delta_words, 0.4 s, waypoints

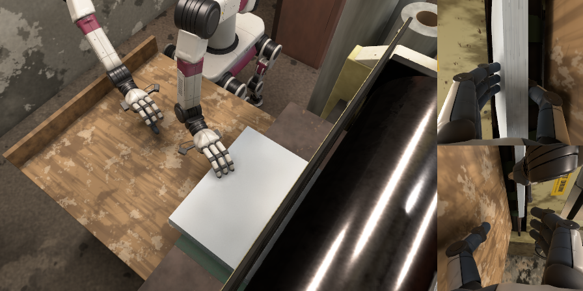R -225 915 628, 59 19 -78, 12 -98 -16, 71, tips 0 -45 145, 23 43 147, 0 43 147, -23 43 147. L 9 914 448, 49 26 -83, -13 97 22, 30, tips 0 23 145, 23 -25 146, 0 -25 146, -23 -24 146. Camera 932, 0 86 51, 100 1 0

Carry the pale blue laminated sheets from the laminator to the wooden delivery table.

R up 1 tipaway 0 open 1t500500500i500500500m500500500r500500500 L left 1 up 5 away 2 tipaway 0 close 16t500475489i500511497m500510498r500511497
